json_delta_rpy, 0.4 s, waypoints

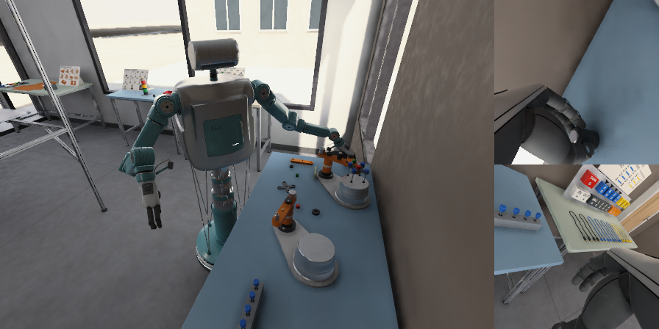R 450 -395 253, 0 0 -100, 98 -20 0, 59, tips 15 10 124, 21 84 125, 4 84 126. L 244 776 28, -15 22 -97, -82 -57 0, 19, tips 15 -30 124, 21 -65 125, 4 -65 125. Base. Camera 1155 -378 852, -77 37 -53, 45 89 -3

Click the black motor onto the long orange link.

{"right": {"position": {"x": 0.0, "y": -0.1, "z": 0.0}, "grip": 0.62, "thumb": {"thumb_x": 0.1, "thumb_y": -0.6, "thumb_z": 0.0}, "index": {"index_x": 0.0, "index_y": -0.3, "index_z": 0.0}, "middle": {"middle_x": 0.0, "middle_y": 0.2, "middle_z": 0.0}}, "left": {"position": {"x": 8.7, "y": -8.6, "z": 36.5}, "rotation": {"roll": 0.0, "pitch": 0.0, "yaw": -0.7}, "grip": 0.03, "thumb": {"thumb_x": 1.0, "thumb_y": -16.3, "thumb_z": -5.2}, "index": {"index_x": -1.0, "index_y": 10.9, "index_z": -2.8}, "middle": {"middle_x": -0.3, "middle_y": 5.8, "middle_z": -1.7}}, "base": {"forward": 0.1, "left": 0.0, "turn_left": 0.0}}
